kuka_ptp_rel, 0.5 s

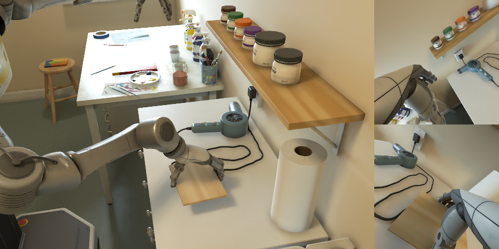R joints 36 60 -52 101 40 -51 50, 680 -333 858, -1 6 -100, 99 11 0, 104, tips 8 -19 128, 26 120 130, 7 120 130, -11 119 128. L joints 65 62 -41 124 62 -96 66, 635 227 1184, 0 0 -100, -100 0 0, 104, tips 9 10 133, 25 -112 135, 7 -113 135, -11 -113 131. Torso joints 762. Camera 532 -1104 1553, 14 83 -54, 98 -18 -3

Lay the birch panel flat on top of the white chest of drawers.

R: PTP_REL {A1 -2.90, A2 1.02, A3 1.51, A4 -7.87, A5 1.46, A6 5.33, A7 -2.13}
R: SET_thumb({thumb_x 0.4, thumb_y 0.0, thumb_z -1.0})
R: SET_ring({ring_x 0.2, ring_y -2.4, ring_z 1.6})
L: PTP_REL {A1 -0.02, A2 0.00, A3 -0.01, A4 -0.05, A5 -0.01, A6 0.04, A7 -0.04}
